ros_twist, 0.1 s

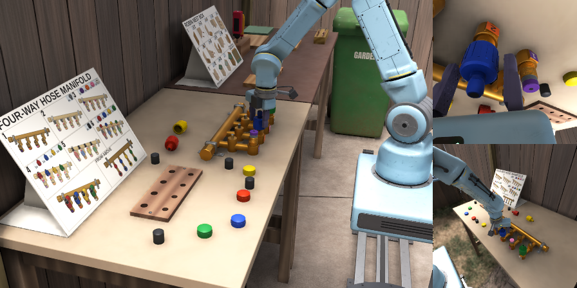R 473 -26 78, 1 0 -100, -75 66 -1, 56. Camera 204 1311 662, 27 -86 -44, -95 -30 0

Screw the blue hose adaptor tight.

twist: {linear: {x: -0.019, y: -0.051, z: 0.002}, angular: {x: 0.00, y: -0.01, z: 2.03}}
gripper: {position: 0.056}
